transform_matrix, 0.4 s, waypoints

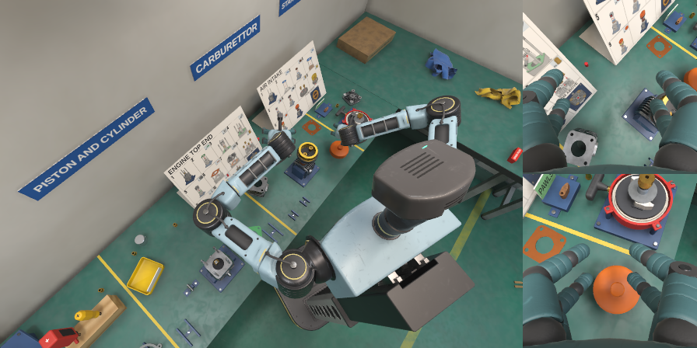R 493 -355 126, 44 -49 -75, -75 -66 0, 40, tips 19 -28 131, 19 28 131, -19 28 131, -19 -28 131. L 544 -17 279, 59 -35 -72, -50 -86 1, 96, tips 18 56 131, 19 -56 131, -19 -55 132, -19 56 131. Base. Camera 56 337 1144, 38 -22 -90, -49 -87 0
right matrix: 0.498 -0.750 0.436 0.493 -0.565 -0.662 -0.493 -0.355 0.658 -0.001 -0.753 0.126; gripper: 0.040; thumb: 0.019 -0.028 0.131; index: 0.019 0.028 0.131; middle: -0.019 0.028 0.131; ring: -0.019 -0.028 0.131
left matrix: 0.628 -0.504 0.593 0.544 -0.362 -0.864 -0.351 -0.017 0.689 0.005 -0.725 0.279; gripper: 0.096; thumb: 0.018 0.056 0.131; index: 0.019 -0.056 0.131; middle: -0.019 -0.055 0.132; ring: -0.019 0.056 0.131
base: 0.000 0.000 0.000

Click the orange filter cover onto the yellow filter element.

right matrix: 0.510 -0.732 0.452 0.472 -0.545 -0.681 -0.489 -0.351 0.666 0.003 -0.746 0.103
left matrix: 0.614 -0.444 0.652 0.548 -0.300 -0.896 -0.328 0.140 0.730 0.005 -0.683 0.264; middle: -0.019 -0.055 0.131
